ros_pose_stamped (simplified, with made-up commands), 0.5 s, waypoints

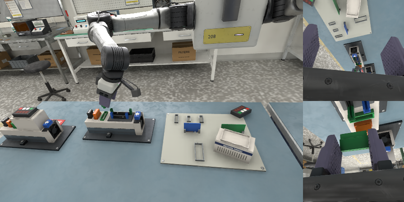R 494 -479 141, -2 -41 -91, 100 -7 1, 41. L 598 60 373, 3 -8 -100, 90 -43 6, 94. Base. Camera 959 -200 476, -79 -19 -58, -16 98 -11
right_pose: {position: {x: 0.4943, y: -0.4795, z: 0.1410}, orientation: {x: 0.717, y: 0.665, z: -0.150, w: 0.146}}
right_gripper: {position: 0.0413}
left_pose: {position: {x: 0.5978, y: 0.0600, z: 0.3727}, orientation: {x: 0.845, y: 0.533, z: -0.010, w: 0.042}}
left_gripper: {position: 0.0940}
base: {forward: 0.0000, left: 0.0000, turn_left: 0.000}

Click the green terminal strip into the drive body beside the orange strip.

right_pose: {position: {x: 0.5064, y: -0.4946, z: 0.1076}, orientation: {x: 0.676, y: 0.677, z: -0.205, w: 0.206}}
right_gripper: {position: 0.0314}
left_pose: {position: {x: 0.5977, y: 0.0601, z: 0.3720}, orientation: {x: 0.845, y: 0.533, z: -0.010, w: 0.042}}
